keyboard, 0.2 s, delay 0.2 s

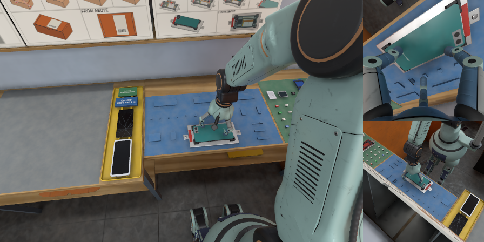R 146 615 370, 0 100 0, -61 -1 80, 94, tips 0 -55 146, 48 28 147, -48 28 147. Base. Camera 1488, 0 85 53, 100 0 0

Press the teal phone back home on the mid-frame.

> f4
